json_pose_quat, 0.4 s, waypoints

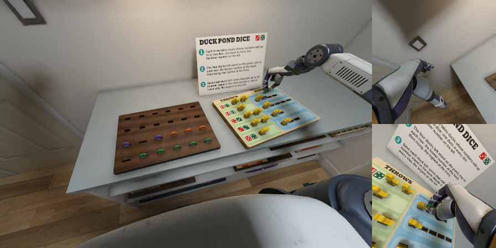R 538 -552 909, 0 0 -100, 100 10 0, 1, tips 15 36 124, 24 53 125, 6 52 125, -10 43 56, -22 41 51. L 607 380 1218, 0 0 -100, -100 0 0, 96, tips 15 12 123, 21 -106 124, 4 -106 125, -13 -107 122, -28 -104 102. Base. Head -15 51. Camera 123 -19 1286, 61 -16 -78, -25 -97 0
{"right": {"position": [0.538, -0.552, 0.909], "rotation": [0.002, -0.671, -0.741, 0.000], "gripper": 0.001, "thumb": [0.015, 0.036, 0.124], "index": [0.024, 0.053, 0.125], "middle": [0.006, 0.052, 0.125], "ring": [-0.010, 0.043, 0.056], "little": [-0.022, 0.041, 0.051]}, "left": {"position": [0.607, 0.380, 1.218], "rotation": [0.000, -0.707, 0.707, 0.000], "gripper": 0.096, "thumb": [0.015, 0.012, 0.123], "index": [0.021, -0.106, 0.124], "middle": [0.004, -0.106, 0.125], "ring": [-0.013, -0.107, 0.122], "little": [-0.028, -0.104, 0.102]}, "base": [0.000, 0.000, 0.000], "head": [-0.255, 0.893]}

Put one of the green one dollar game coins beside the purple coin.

{"right": {"position": [0.554, -0.625, 0.879], "rotation": [0.002, -0.666, -0.746, 0.001], "thumb": [0.016, 0.048, 0.120], "index": [0.023, 0.048, 0.123], "middle": [0.006, 0.045, 0.121], "little": [-0.021, 0.041, 0.052]}}
